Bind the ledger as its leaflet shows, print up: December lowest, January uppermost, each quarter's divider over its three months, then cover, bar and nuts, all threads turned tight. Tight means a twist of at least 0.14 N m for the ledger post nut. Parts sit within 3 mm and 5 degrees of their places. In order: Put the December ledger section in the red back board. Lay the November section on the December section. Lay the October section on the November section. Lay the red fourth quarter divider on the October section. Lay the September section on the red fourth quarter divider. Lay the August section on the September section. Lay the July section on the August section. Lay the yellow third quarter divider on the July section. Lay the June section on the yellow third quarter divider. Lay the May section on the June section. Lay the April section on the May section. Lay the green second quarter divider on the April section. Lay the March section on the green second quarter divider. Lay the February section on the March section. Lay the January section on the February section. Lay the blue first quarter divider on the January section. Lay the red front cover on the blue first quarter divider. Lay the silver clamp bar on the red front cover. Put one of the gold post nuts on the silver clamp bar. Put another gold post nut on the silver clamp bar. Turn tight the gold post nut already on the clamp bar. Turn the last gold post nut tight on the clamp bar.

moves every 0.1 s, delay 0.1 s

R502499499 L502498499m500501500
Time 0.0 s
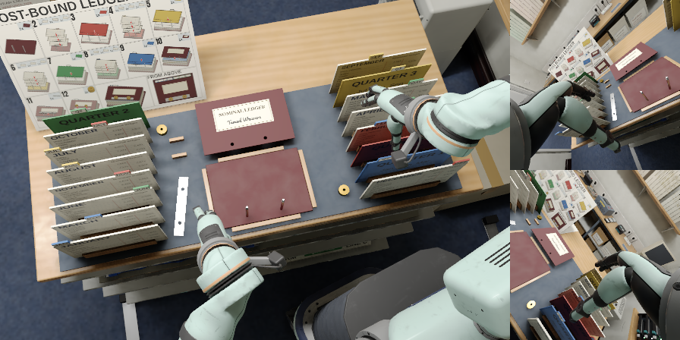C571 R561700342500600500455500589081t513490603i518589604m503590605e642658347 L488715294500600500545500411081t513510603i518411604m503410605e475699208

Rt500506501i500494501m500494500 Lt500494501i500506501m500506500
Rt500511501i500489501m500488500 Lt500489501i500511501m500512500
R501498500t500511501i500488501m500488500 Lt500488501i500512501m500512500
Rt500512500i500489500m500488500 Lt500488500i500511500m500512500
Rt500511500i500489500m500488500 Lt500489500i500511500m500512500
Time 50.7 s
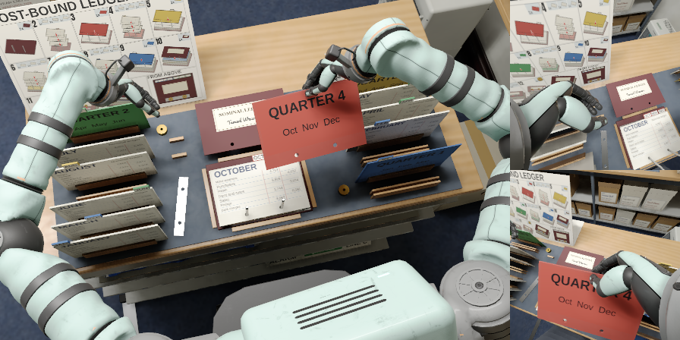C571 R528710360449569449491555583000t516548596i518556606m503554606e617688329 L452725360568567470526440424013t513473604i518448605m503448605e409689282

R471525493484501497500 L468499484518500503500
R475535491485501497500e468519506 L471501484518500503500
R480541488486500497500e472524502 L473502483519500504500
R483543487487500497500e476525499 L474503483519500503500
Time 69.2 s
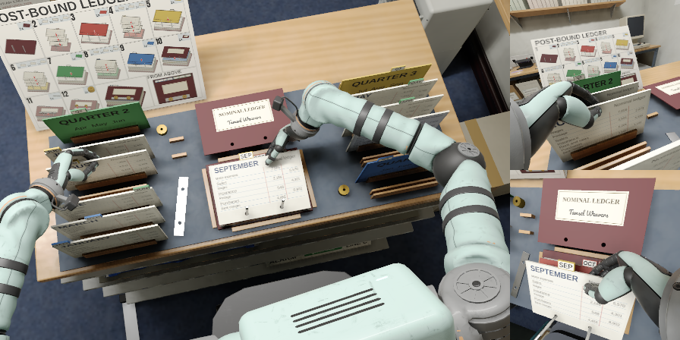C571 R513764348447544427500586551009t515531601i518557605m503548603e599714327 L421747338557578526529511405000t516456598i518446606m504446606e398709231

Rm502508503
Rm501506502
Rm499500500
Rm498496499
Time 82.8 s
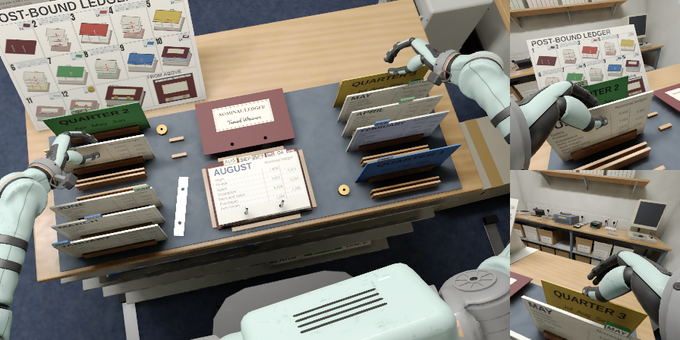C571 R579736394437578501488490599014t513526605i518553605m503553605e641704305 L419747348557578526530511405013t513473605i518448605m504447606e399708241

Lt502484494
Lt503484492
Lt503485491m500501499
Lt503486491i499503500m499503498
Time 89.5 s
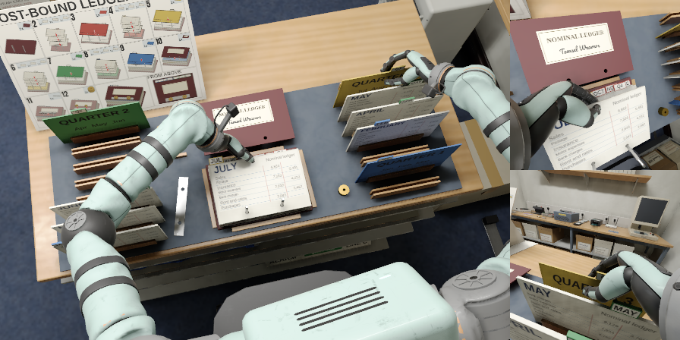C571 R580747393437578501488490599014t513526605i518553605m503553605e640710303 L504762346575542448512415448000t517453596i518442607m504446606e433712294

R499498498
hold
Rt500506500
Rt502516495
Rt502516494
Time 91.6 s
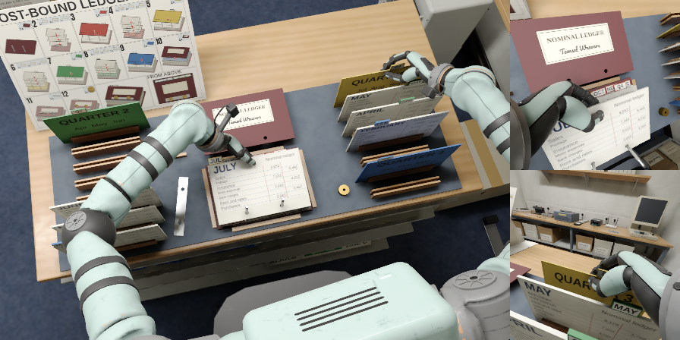C571 R580747393437578501488489599000t516544599i518554606m504554606e640710303 L504762346575542449512415448003t515465600i518448605m504451604e433712294

Lt500500499m500497501
Lt501496499
Lt501496499
Lt501497499
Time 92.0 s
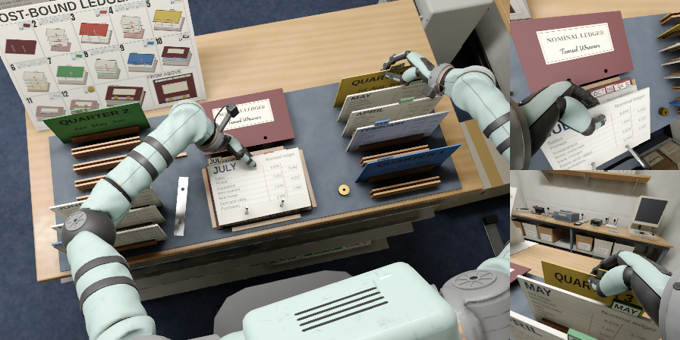C571 R580747393437578501488489599000t515544599i518554606m504554606e640710303 L504762346575542449512415448007t514469601i518451604m503448605e433712294

hold
Lt500499500
L499499499501500501500t498506504i500496501
R499495497501500500500 L499500499503500504500i500499501
R499492496503500500500 L499500500506500508500t499500501i499503499m500502499
R500487496505500501500 L497500503509500511500t499502501i499500500m500500501
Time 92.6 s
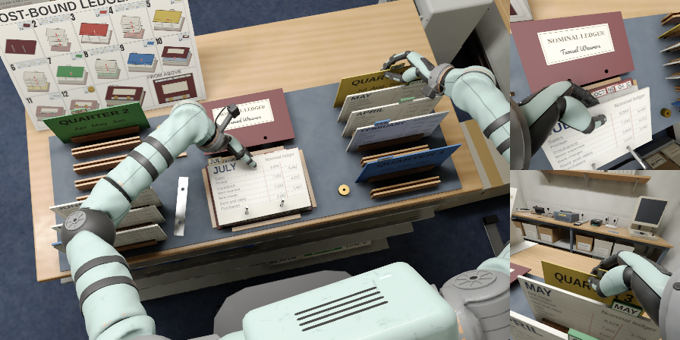C571 R580746393437578501488489599000t516544599i518554606m504554606e641710302 L503762346573545449515417447011t514472603i518448605m503448605e432712294

R499481496507500501500 L495500505510500513500i500498500
R493472498506500501500 L494499506510500515500i500497501m500499500
R486463500503499501500 L493497506510500514500i500498501
R478458501497499500500 L490489503511500509500
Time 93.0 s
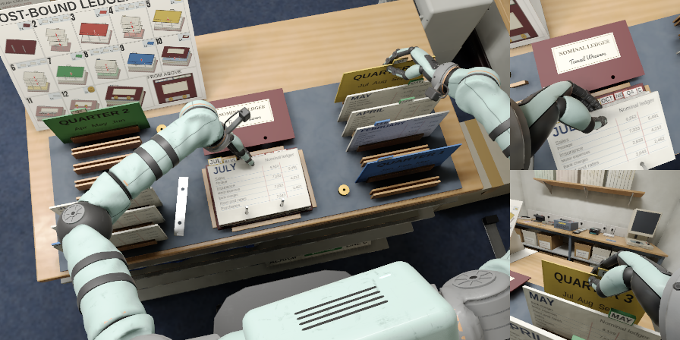C571 R579738392436576508488480597000t516545598i518554606m504553606e643707301 L501764349562566457530429436013t513473604i518447605m503448606e432707296

R470456502492500498500m500501500 L485479501510500504500i500501500
R464457502489500497500t501511493m499502501 L475470505505500499500
R462459502487500497500t500511493 L468464510499500496500
R459463501485500497500 L466461515494499494500
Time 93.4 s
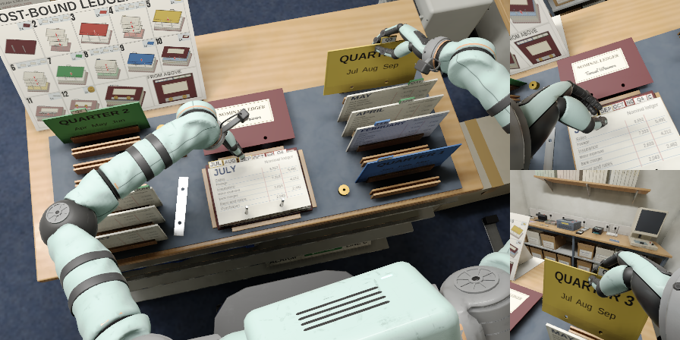C571 R567720393438578500488490599000t516546598i518555606m503554606e640697310 L494756351557575467536441428014t513474604i517447606m503447605e426701295

R457467499484500497500m500496499 L465462518491499493500
R455472498483500497500m501494497 L465463518490500492500
R454476497482500497500 L464464516491500492500
R455480495482500496500 L460466510495499494500
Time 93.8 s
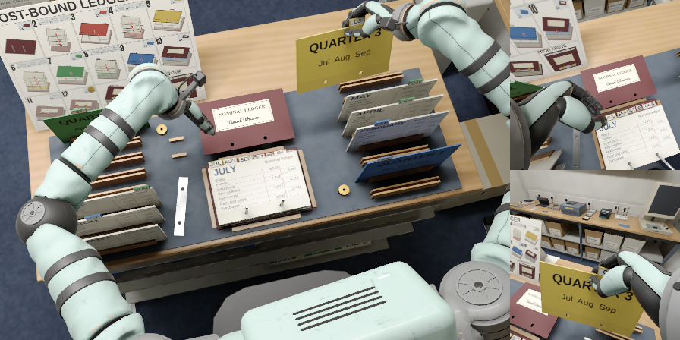C571 R548707393442579480488515598000t515546597i518555606m503554606e626686325 L479739359565564459530429436014t513474604i518448606m503448605e422692295

R455485493483500496500t502510494m500498500 L456469502500499496500
R457493489483500496500m500496499 L454475491507500497500
R460501484483500496500m501494499 L453481483512501499500
R464510479483500496500t503510493m501492497 L456487477515501501500
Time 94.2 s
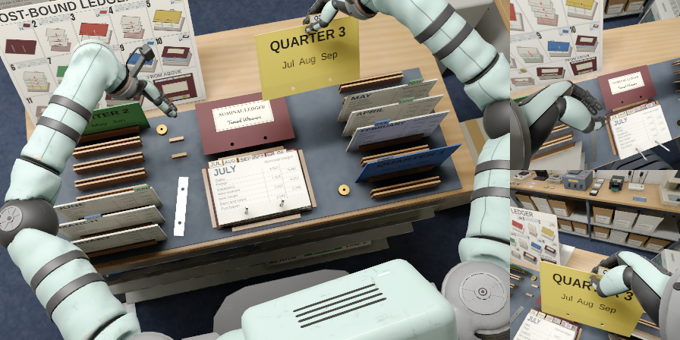C571 R528701389447574459490543590000t516546598i518555606m503555606e606678335 L460726360570560460525428435014t513474604i518448606m503448605e415686289

R469519475483501496500m501492497 L461492474517500502500
R475528471484501496500 L466496473518500502500e472507451
R481535469485500496500 L470499473518500503500
R486538469487500496500 L473501472518500503500
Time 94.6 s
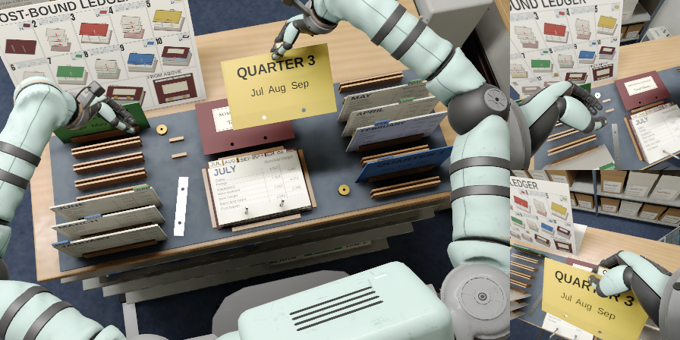C571 R514710378451564441494565575000t517546597i518555606m504552606e594679337 L441723350567570477526448419014t513474604i518448606m503448605e400687268

R489539469488500497500 L475502472518501503500
R491539469489500497500 L475502472518501503500
R491540468489501497500 L475503472518500503500
R492538470489501497500 L475505471518500503500
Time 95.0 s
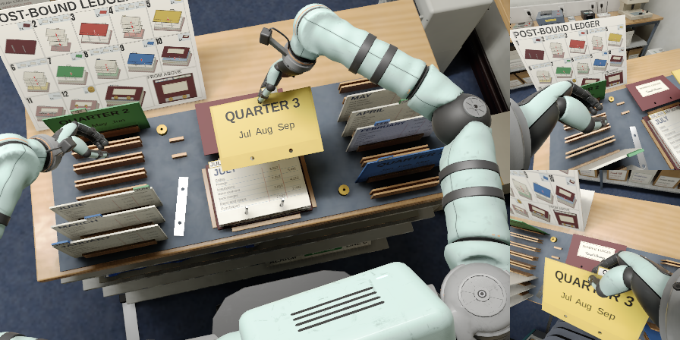C571 R508727363455554429499579562000t517546597i518555606m504552606e591687337 L429725338563578498528475408014t513474604i518448606m503448605e393685244

R493534473491500497500 L477507470517500503500
R495526479493500498500 L480511470517500503500
R497519485495500498500 L485516470515500502500
R499510491497500499500 L496520477509500501500
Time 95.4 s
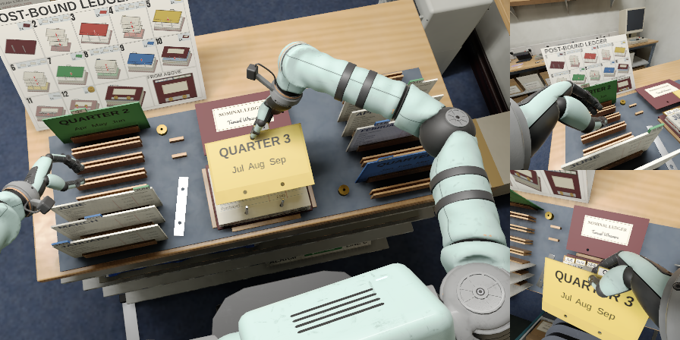C571 R505743351457546423503587550000t517546597i518555606m504552606e588696335 L419728326558579520529503404014t513474604i518448606m503448605e394679223

L506521485
L508512493
L504503497500500500500
hold
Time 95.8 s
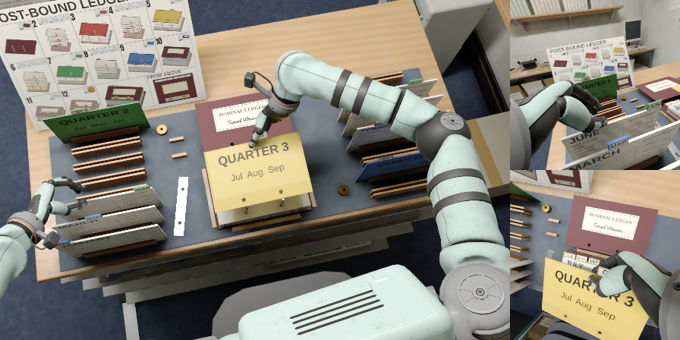C571 R504746349457544421504588547000t517546597i518555606m504552606e587698335 L419736319557578526529511405014t513474604i518448606m503448605e395683216

R501498499
hold
hold
R502498499 L502498499
R503499500 L503498500
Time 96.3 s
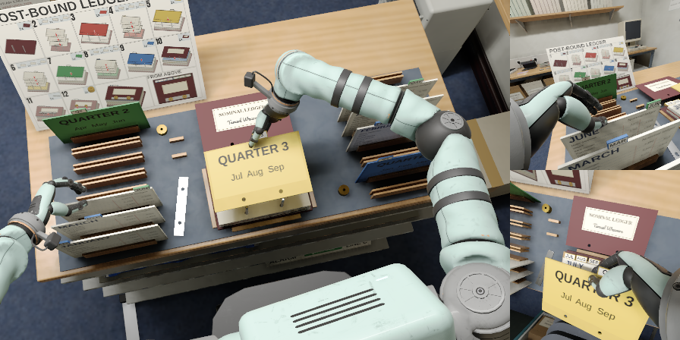C571 R504746349457544421504588548000t517546597i518555606m504552606e587698335 L419736319557578526529511405014t513474604i518448606m503448605e395683215

R503499500
hold
hold
R502501497499500502500
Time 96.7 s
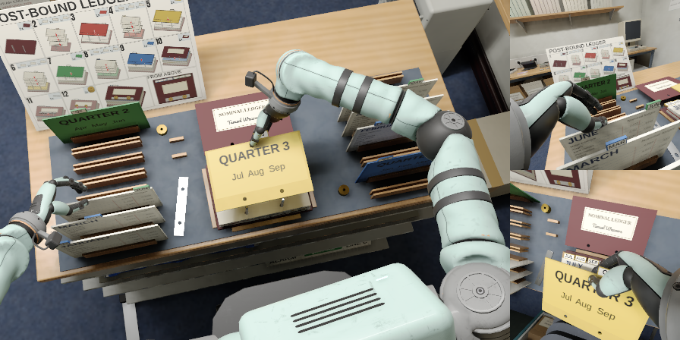C571 R504746350457544421504588548000t517546597i518555606m504552606e587698335 L419736319557578526529511405014t513474604i518448606m503448605e395683216

R503503495499499504500
R504504494499499505500
R504504494499499506500
R503503495
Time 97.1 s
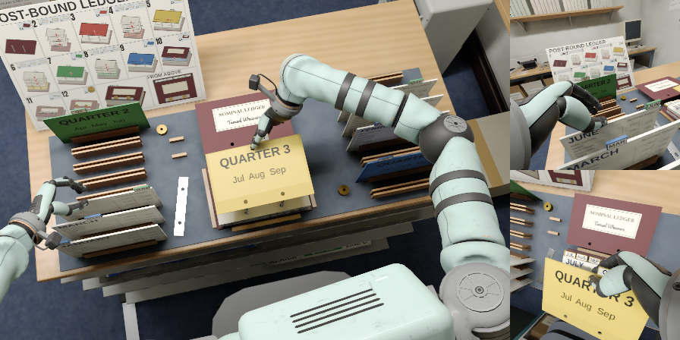C571 R505747348456541420499589546000t517546597i518555606m504552606e590700334 L419736319557578526529511405014t513474604i518448606m503448605e395683216

R502501497500500503500
R501500498
hold
hold
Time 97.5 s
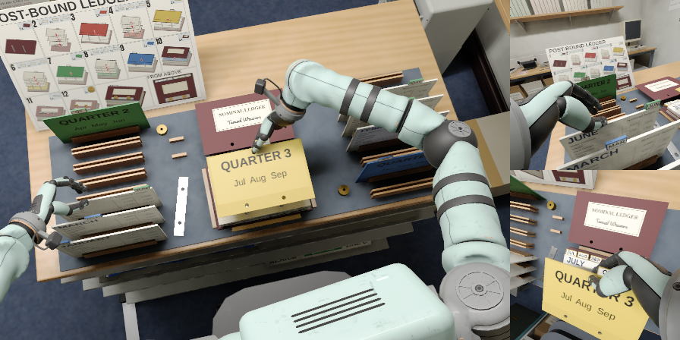C571 R506749347454539420495589546000t517546597i518555606m504552606e592703333 L419736319557578526529511405014t513474604i518448606m503448605e395683216

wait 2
R501499499
R501501499
R501503499
R501504499
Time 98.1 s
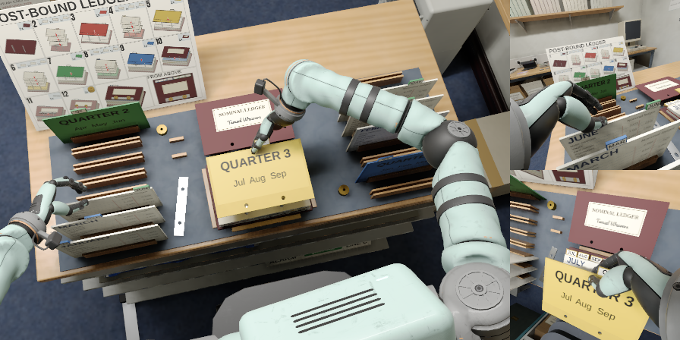C571 R505749347454539420495589546000t517546597i518555606m504552606e592703333 L419736319557578526529511405014t513474604i518448606m503448605e395683216

R501504499 L501500499
R501504499 L502507499
R501504499 L502514499
R502505499500500501500 L501514498
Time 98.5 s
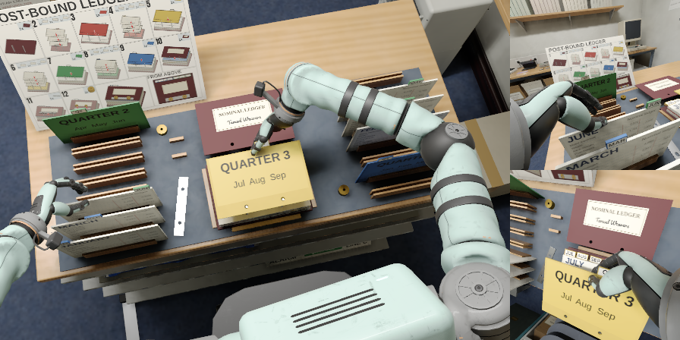C571 R505751347454539420494589546000t517546597i518555606m504552606e591704332 L419738319557578526529511405014t513474604i518448606m503448605e395685216

R502507499 L501511498
R502512499502500502500 L502509497
R502517499504500503500 L502507496
R502514498505500502500 L502505496
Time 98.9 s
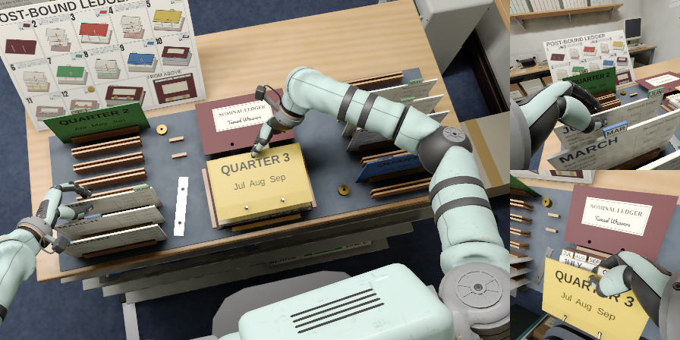C571 R505756347454539420493588547000t517546597i518555606m504552606e591707331 L419744318557578526529511405014t513474604i518448606m503448605e396690215

R501508497505500502500 L502503497
R501503498503500501500
L501499499
hold
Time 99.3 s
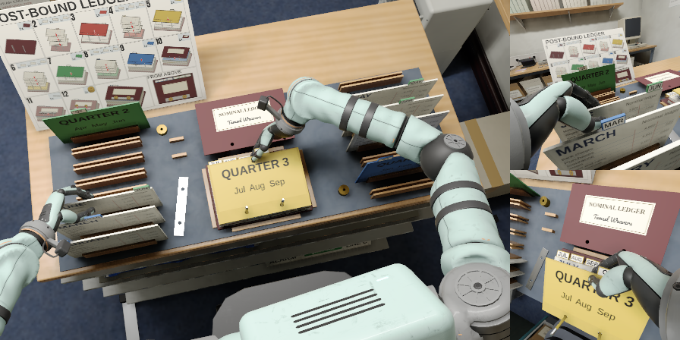C571 R506761346453542423490585552000t517546597i518555606m504552606e593710330 L420747318557578526529511405014t513474604i518448606m503448605e396691215

hold
hold
L502498499e503512495
Le507526492
Le510533491
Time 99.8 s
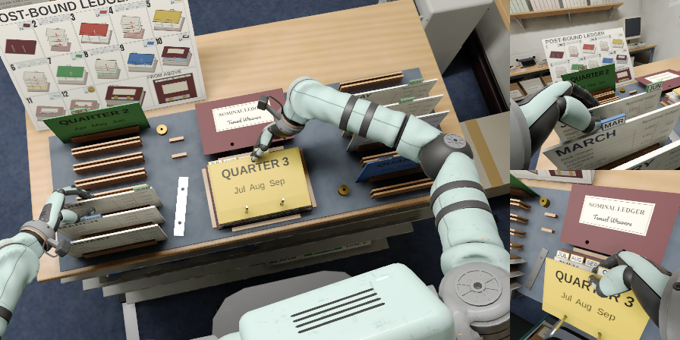C571 R505761347453542423490585552000t517546597i518555606m504552606e593710330 L420747318557578526529511405014t513474604i518448606m503448605e397694214

R501499499 Le513537492
Le515538495
Le511525498
hold
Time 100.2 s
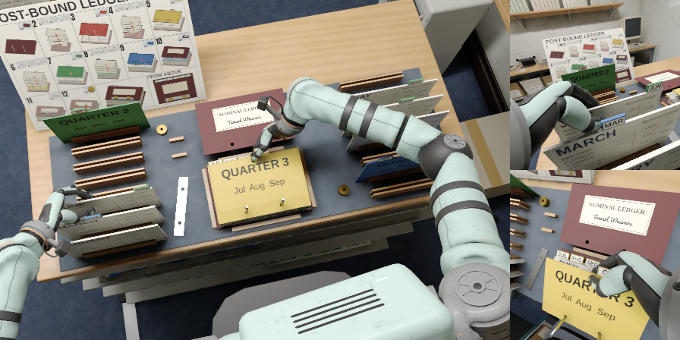C571 R505761346453542423490585552000t517546597i518555606m504552606e592711330 L420747318557578526529511405014t513474604i518448606m503448605e402709211

hold
hold
hold
Lt500495501
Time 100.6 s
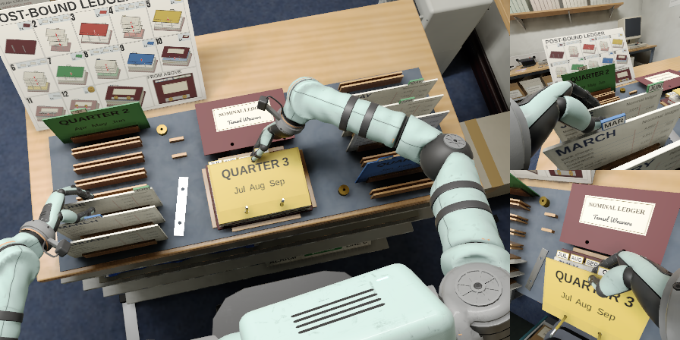C571 R505761346453542423490585552000t517546597i518555606m504552606e592710330 L420747318557578526529511405014t513474604i518448606m503448605e403711211

Lt502485495
Lt502484494
Lt503484493
L501498499t503485492
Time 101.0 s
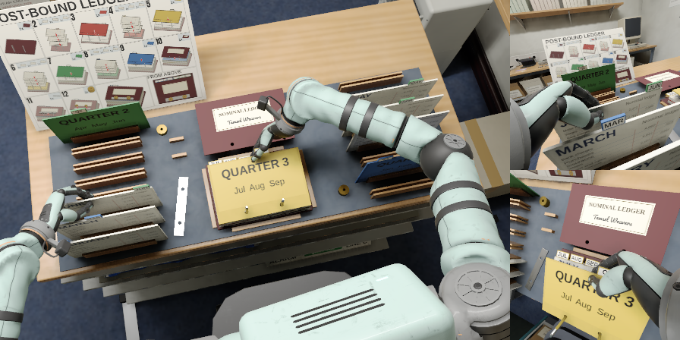C571 R505761346453542423490585552000t517546597i518555606m504552606e592710330 L420747318557578526529511405001t514461601i518447606m503447605e403711211

Lt503486491i500501499m500501501
Lt503486491m500503501
Lt502486491i501504499m500505500
Lt502486490i500508498m501507498
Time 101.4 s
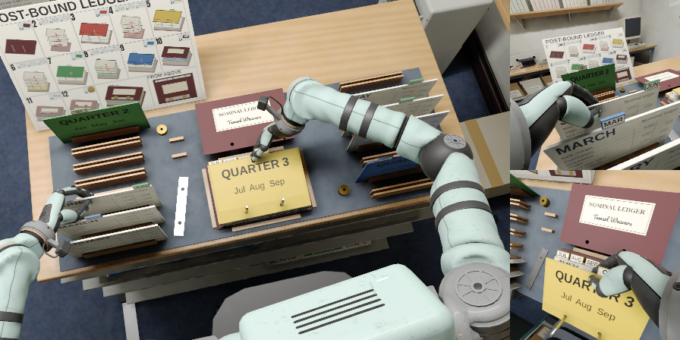C571 R505761346453542423490585552000t517546597i518555606m504552606e592710330 L420747317557578526529511405000t516456598i518444606m503445607e403711210

Li500508498m501508497
Li499508498
hold
Rt498493502i500499499m499500499
Rt498493501i500499500m498501499
Rt498493501
Rt499493501
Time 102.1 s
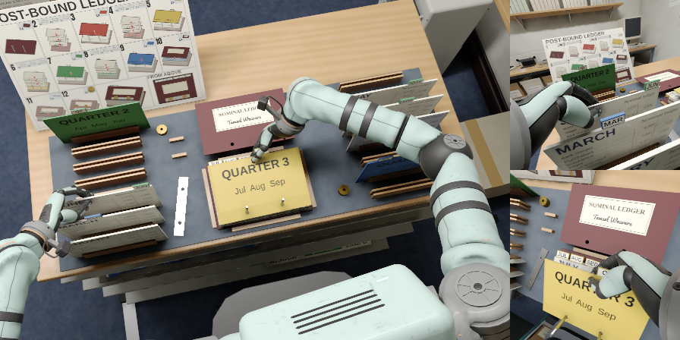C571 R505761346453542423490585552000t516542598i518555605m503552605e592710330 L420747317557578526529511405000t515456598i518445606m504446607e403711210

Rt499492502
Rt500496501m501500500
Rm501499501
hold
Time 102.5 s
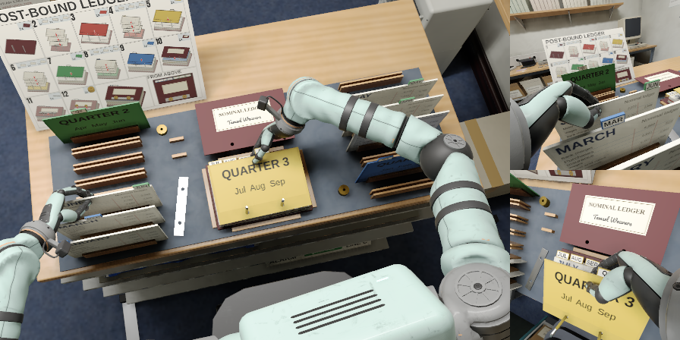C571 R505761346453542423490585552007t515534600i518555606m503553605e592710330 L420747317557578526529511405000t515456598i518445606m504446607e403711210

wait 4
R502500500
hold
hold
hold
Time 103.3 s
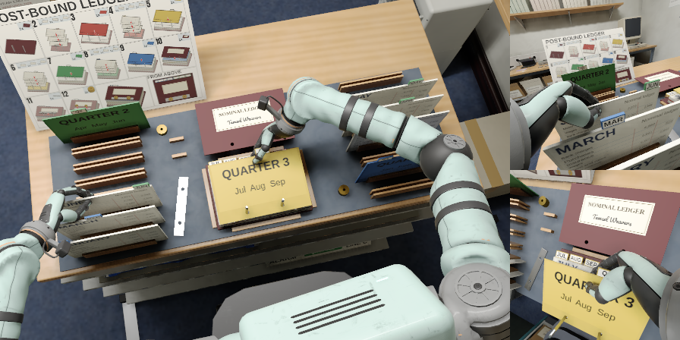C571 R506761347453542423490585552007t515534600i518555606m503552606e592711330 L420747317557578526529511405000t515456598i518445606m504446607e403711210

R501500501505500498500t498490504i500497499m500499499 L502495498501500500500
R502501503509500495500t498495504i500495499m500497499 L502492497502500501500
R503501507512500492500t499502501i500492497m500496498 L502487496504500501500
R504501512514500491500t500512497i499490497m500495498 L503482498506500501500
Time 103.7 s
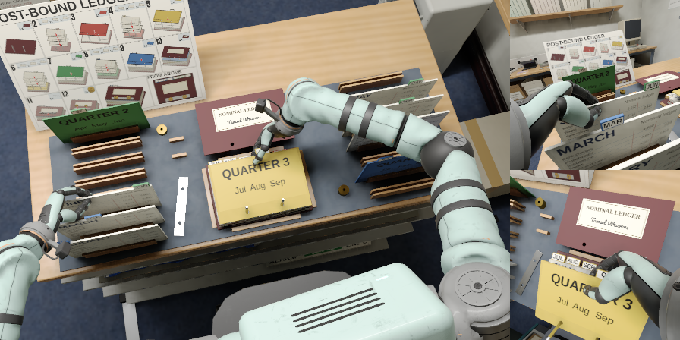C571 R506762348455552427495580560010t514528603i518551605m503550605e593709330 L420745317556578528529514405000t516455597i518445606m504446607e403711209

R505499516515500491500t499497501i500502501m500503501 L509476502505500501500
R507498517515500491500i500506502 L518471507
R510489513514500495500t499492503i501506502 L529472515495500499500e486482524
R515479508511500500500t500497501i500502500 L539476522487500497500e483480542
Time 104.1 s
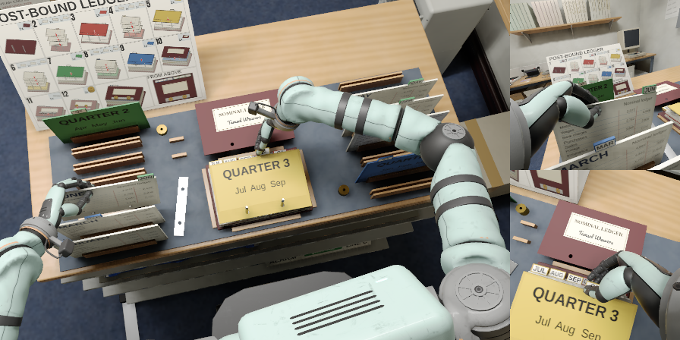C571 R508763356463572441504565576011t513528604i517552605m503552605e591704332 L425735320555577532529518406000t516454597i518444606m504447606e402708209

R524470511507500503500 L542477524484500497500
R530464516503500505500i500499500 L541476523484500497500
R533462518500500505500 L540475522484500497500
R533462520498500505500 L539474522484500497500
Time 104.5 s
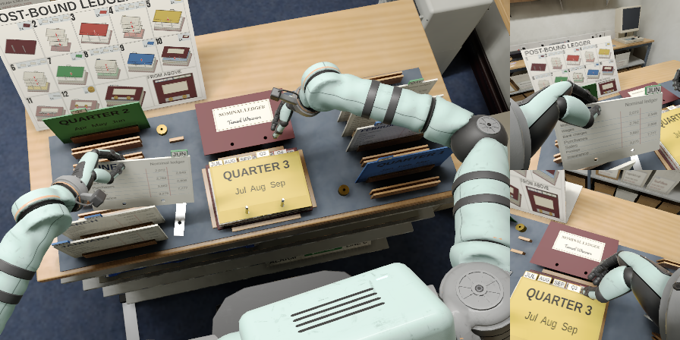C571 R519749362459575448501557582014t513526605i518553606m503552605e602697333 L443725330559579513529494405000t516454596i518444606m504447607e395699231

R533463521497499506500 L539474523484500496500
R535465522498499506500 L539475523484500496500
R539469521501499506500e521492492 L540477523483500497500e519490562
R542473519505499506500e524496489 L541479522483501497500
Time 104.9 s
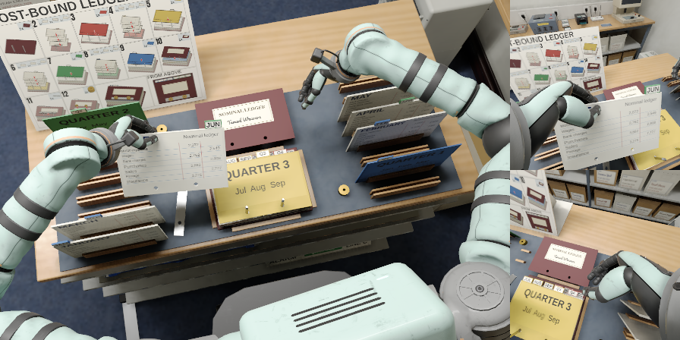C571 R533734373453570446496559581014t513526604i518552606m503552605e613690331 L460715341564576493529468410000t516454596i518444606m504447607e398693258

R546479517510500505500 L541483520484501496500
R548484514513500505500 L538490517484500496500
R547490510516499505500 L535500514484500495500
R544496508517499505500 L533511510484500494500
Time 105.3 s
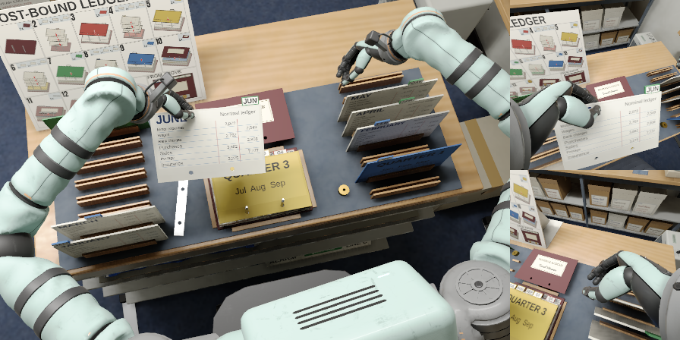C571 R554726381447574458490544589014t513526604i518552606m503552605e626688324 L477710350569568473525444421000t516454596i518444606m504447607e409688282

R540500506518500504500 L529524505485500494500
R537502504518500503500 L524534501486501494500
R536504503518500503500 L519541496487501493500
R536506503518500504500 L516545493488500493500e517533503
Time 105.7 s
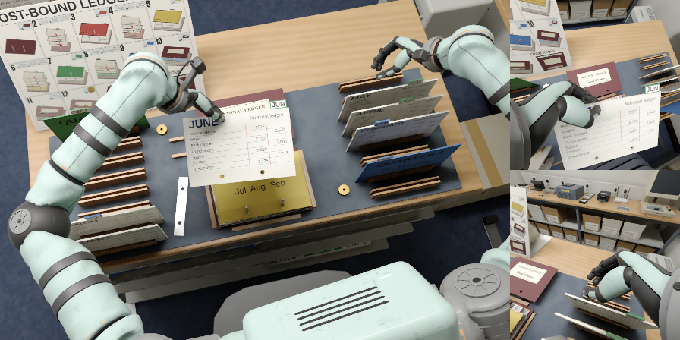C571 R572727385443579478488518598014t513526604i518552606m503552605e640691312 L490722352574552458517424437000t516454596i518444606m504447607e420692292

R535508502518500504500 L514544492490500494500
R533512500516500504500 L512540492491500495500
R523517496511500503500 L509532493493500496500
R511521493505501501500 L506523495495500497500
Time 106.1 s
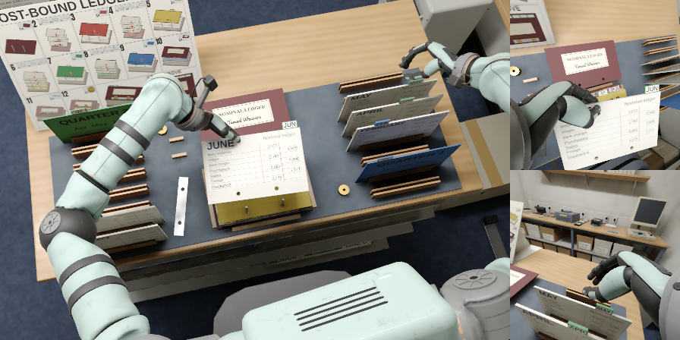C571 R587732387438578498487492599014t513526604i518552606m503552605e648696299 L497741349578538450509414450000t516454596i518444606m504447607e426705293

R503514495 L503511497497500498500
hold
hold
R499498498
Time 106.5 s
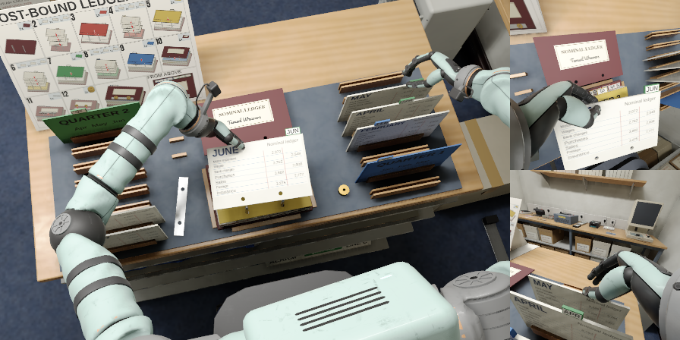C571 R589737386437578501488489599014t513526604i518552606m503552605e649700296 L498746348579534448507412453000t516454596i518444606m504447607e429709293

hold
hold
R498498498 L499498499
R497497498 L498498499
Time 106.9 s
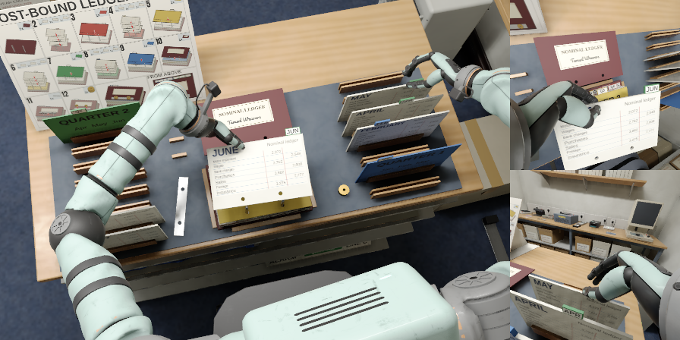C571 R589737386437578501488489599014t513526604i518552606m503552605e649700296 L498746348579534449507412453000t516454596i518444606m504447607e429709293

hold
hold
hold
L499500496500498502500
L499502493499496505500
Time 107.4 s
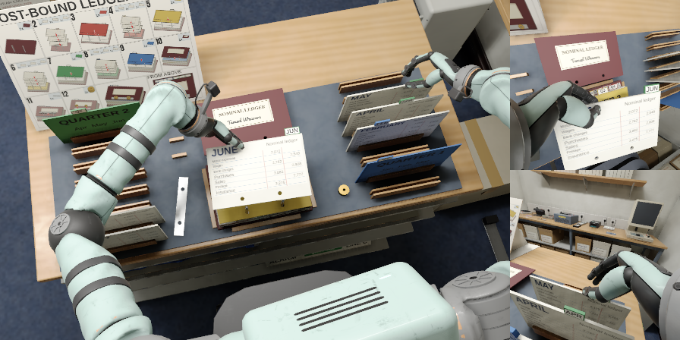C571 R588736386438578501488489599014t513526604i518552606m503552605e649699296 L498746348579534449507412453000t516454596i518444606m504447607e429708293

L500502492499495506500
L500502493499495506500
L499501494499496505500
L499500495499497503500
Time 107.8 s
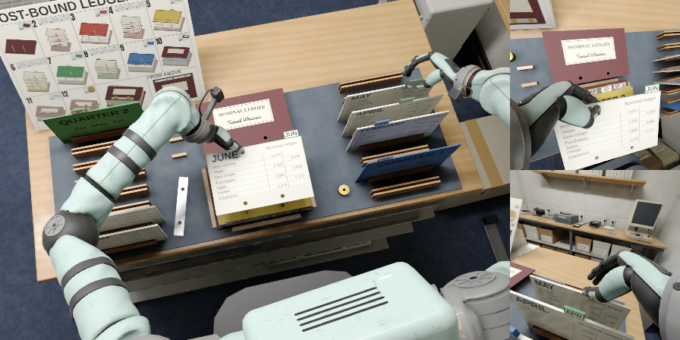C571 R588736386437578501488489599014t513526604i518552606m503552605e649699296 L498747346579540454518413455000t516454596i518444606m504447607e426707292

hold
hold
hold
L500499498
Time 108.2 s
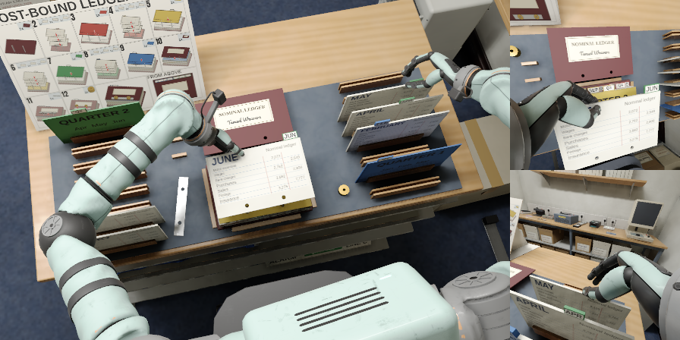C571 R588737386437578501488490599014t513526604i518552606m503552605e649699296 L498748345579542456522413456000t516454596i518444606m504447607e426707292

L500501498
L499503498
L499504499
R499499499 L499504499
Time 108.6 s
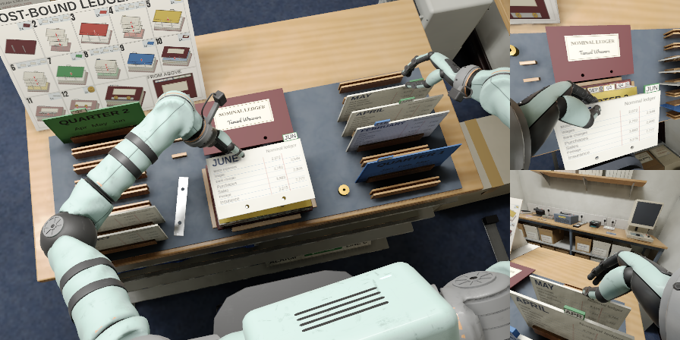C571 R588736386437578501488490599014t513526604i518552606m503552605e649699296 L498749345579542455522413456000t516454596i518444606m504447607e426707291

R499507499 L499504499
R499514498 L499504499
R499514498501500500500 L499504499500500501500
R499512498 L500505499500500502500
